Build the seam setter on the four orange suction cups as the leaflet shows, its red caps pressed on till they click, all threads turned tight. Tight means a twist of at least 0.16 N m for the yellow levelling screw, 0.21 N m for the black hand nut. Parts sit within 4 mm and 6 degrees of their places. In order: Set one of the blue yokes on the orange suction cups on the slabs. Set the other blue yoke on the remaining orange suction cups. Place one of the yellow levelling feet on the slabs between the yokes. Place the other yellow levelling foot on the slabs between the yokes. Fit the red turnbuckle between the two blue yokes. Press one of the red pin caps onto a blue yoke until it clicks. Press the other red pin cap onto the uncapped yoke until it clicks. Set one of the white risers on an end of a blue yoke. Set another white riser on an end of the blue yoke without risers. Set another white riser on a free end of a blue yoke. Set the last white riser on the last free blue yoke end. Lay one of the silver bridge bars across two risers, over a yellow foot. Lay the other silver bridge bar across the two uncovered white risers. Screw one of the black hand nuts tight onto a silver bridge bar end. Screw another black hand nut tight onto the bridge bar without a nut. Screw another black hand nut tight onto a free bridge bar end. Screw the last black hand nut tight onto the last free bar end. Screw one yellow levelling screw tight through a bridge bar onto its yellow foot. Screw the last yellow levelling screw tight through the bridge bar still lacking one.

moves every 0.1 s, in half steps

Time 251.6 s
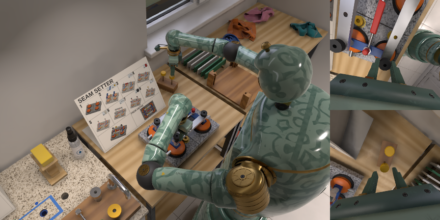C550 R514749525499600501498499600041e581691496 L517747416500600501576501435029e491705349

L498502500500614500500
L498502500502612502500e520534500
L498502502502612502500
L498502502502614502500e512518501
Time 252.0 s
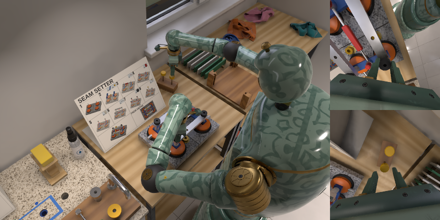C550 R514749525499600501498499600041e581691496 L518747416500600501503501400029e495711349

L498502502502612500500
L498502502500612500500e504506500
L498502502502612502500e500500498
L498502502502614500500
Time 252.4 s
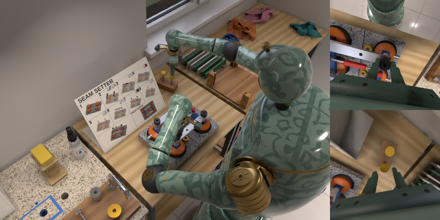C550 R514749525499600501498499600041e581691496 L517747416500600501427500431029e495712349

L498502502500612500500e502504500
L498502502502612500500e502502500
L498502504502612500500e502504500
L498502504502612500500e502502500
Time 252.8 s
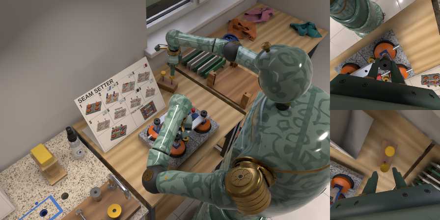C550 R514749525499600501498499600041e581691496 L517747416500600501400500508029e495712349

L500502504502612500500
L500500504502612500500
L500500504502610500500
L500500504502592500500
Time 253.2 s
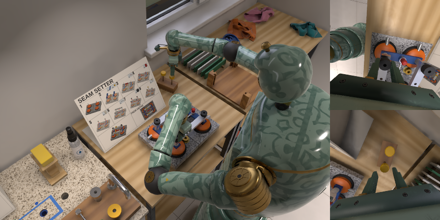C550 R514749525499600501498499600041e581691496 L517747416500600501437499578029e497715349

L500500504502568500500
L500500504502538500500
L500500504502514500500
hold
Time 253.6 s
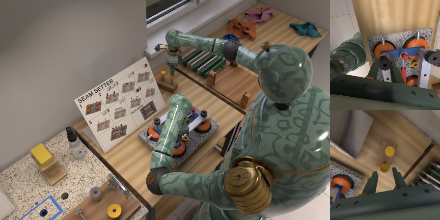C550 R514749525499600501498499600041e581691496 L517747416500600500457500590029e499716350

hold
L500500504502500500511
hold
hold
hold
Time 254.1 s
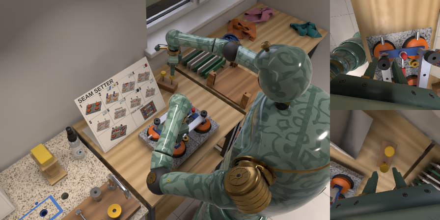C550 R514749526499600501498499600041e581691496 L517747417500600501457499590040e499717350

L502498498500488500500
L502500498500462500500
L500500500500434500500e490488499
L500498500500408500500
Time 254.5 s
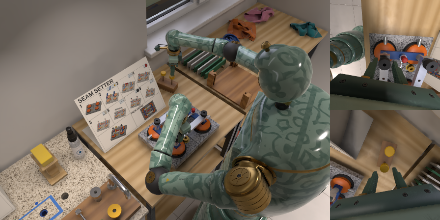C550 R514749525499600501498499600041e581691496 L517747417500600501434499575040e498715350

L500498498500394500500e480474498
L502500498500390500500
L502500498500388500500e484474499
L500498500500388500500
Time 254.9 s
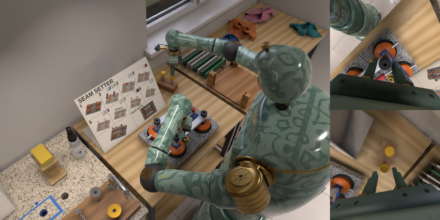C550 R514749525499600501498499600041e581691496 L517747417499600501400499503040e494709349

L500498500500390500500
L500498498500390500500e486474499
L502498498500388500500
L502500500500388498500
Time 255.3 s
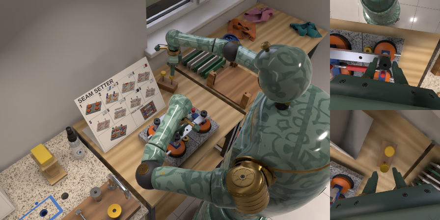C550 R514749525499600501498499600041e581691496 L517747416499600501431500428040e490703349

L500498500500390500500e490476501
L500498500500388500500
L502498498500390500500
L500498498500390500500e490476501
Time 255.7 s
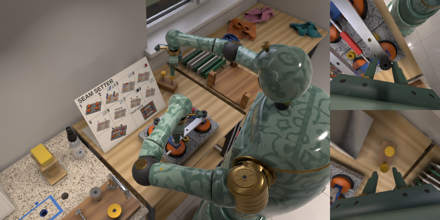C550 R514749525499600501498499600041e581691496 L517747417499600501508501400040e488697350

L500500500500390500500
L500500500500390500500
L502498500500388500500
L502498498500388498500e494476501
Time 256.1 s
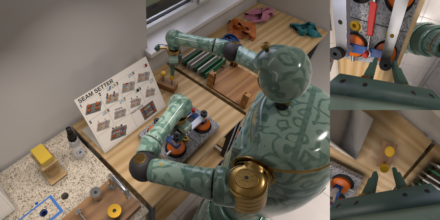C550 R514749525499600501498499600041e581691496 L517747417499600501580501439040e486691350

L502498498500390498500
L500498500500388500500
L500498500500388500500e496476504
L500498500500388500500
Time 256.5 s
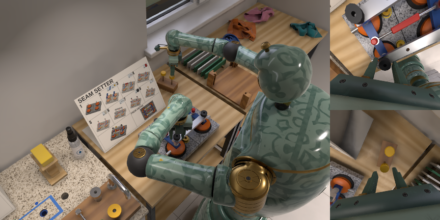C550 R514749525499600501498499600041e581691496 L517747417499600501598500519040e485685351

L502500498500390500500
L502500498500390500500e498476504
L500498500500400500500
L500498500500420498500
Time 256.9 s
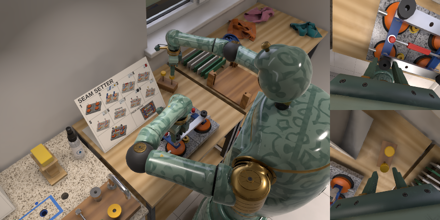C550 R514749525499600501498499600041e581691496 L517747417499600501555500584040e485680352

L502498500500448498478
L502500498500478500500
hold
hold
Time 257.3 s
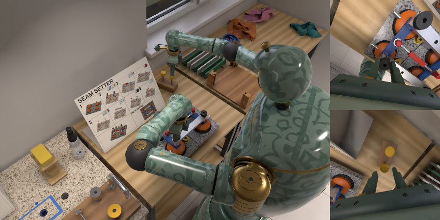C550 R514749525499600501498499600041e581691496 L517747416500600501533499594029e485678352

L502500500500514500500
L502500500500538500500
L502500500502568500500
L502500500502594500500e501530494
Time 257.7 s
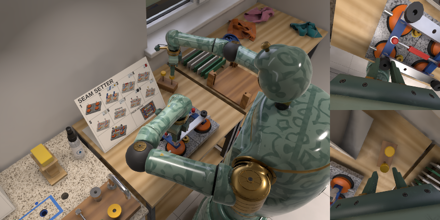C550 R514749525499600501498499600041e581691496 L517747416500600501558499581029e485680352

L502500500500606500500
L502500500500610500500
L502500500502612500500
L502500500502610500500e503532494
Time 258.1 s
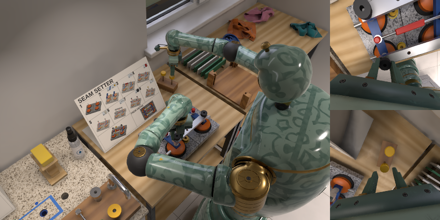C550 R514749525499600501498499600041e581691496 L517747416500600501599500513029e485685351

L502500500502610500500
L500500500502612500500
L500500500500612500500e508530495
L500500500500612500500
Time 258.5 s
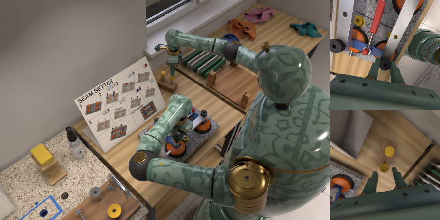C550 R514749525499600501498499600041e581691496 L517747416499600501576501435029e486692350

L500500500502612500500
L500500500502612500500
L500500500500610500500e510530497
L500500500500610500500
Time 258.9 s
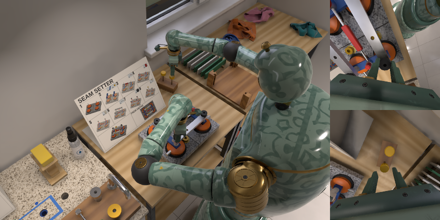C550 R514749525499600501498499600041e581691496 L517747416499600501502501400029e488697350

L500500500502610500500
L500500502502612500500
L500500502500612500500e514532499
L500500502500612500500
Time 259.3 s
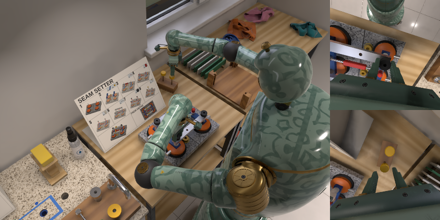C550 R514749525499600501498499600041e581691496 L517747416499600501427500432029e490703349

L500500502500612500500
L500500502500612500500
L500500502500612500500e518534500
L500500502500612500500
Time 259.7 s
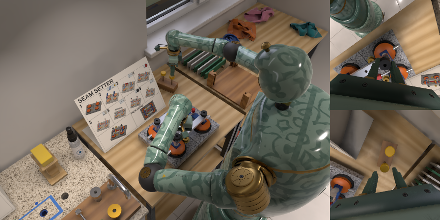C550 R514749525499600501498499600041e581691496 L517747416499600501400499509029e494709349

L500500502500612500500
L502500502500612500500
L502500502500600500500e522530504
L502500502500580500500
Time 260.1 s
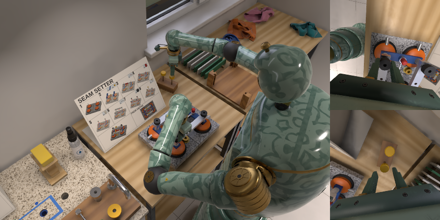C550 R514749525499600501498499600041e581691496 L517747416499600501438499578029e498715349

L502500502500552500500
L502500502500522500500
hold
hold
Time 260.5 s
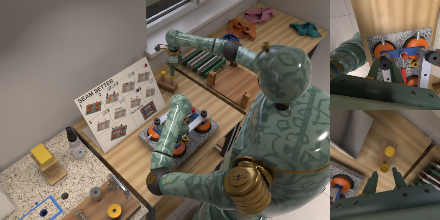C550 R514749525499600501498499600041e581691496 L517747416499600501458499591029e499717350

L502500502500500500511
hold
hold
hold
